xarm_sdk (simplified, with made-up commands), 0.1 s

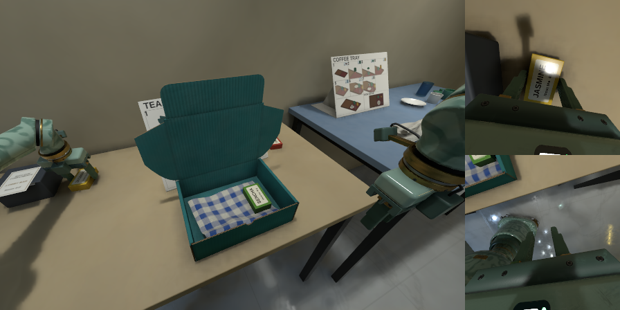R 393 -272 175, 5 2 -100, 34 -94 0, 34. L 656 531 23, 20 6 -98, 22 -97 -1, 62. Base. Head 0 38. Camera 203 0 472, 79 0 -61, 0 -100 0
right.set_servo_cartesian([393.1, -271.7, 174.9, -180.0, -3.3, 20.1])
right.set_gripper_position(260)
left.set_servo_cartesian([656.3, 531.2, 22.9, -179.4, -11.8, 12.8])
left.set_gripper_position(475)
base.move(0.0, 0.0, 0.0)
head.move(0.0, 37.8)

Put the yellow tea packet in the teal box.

left.set_servo_cartesian([656.7, 531.2, 22.6, -179.4, -11.8, 12.8])
left.set_gripper_position(464)
base.move(0.0, -0.1, 0.0)
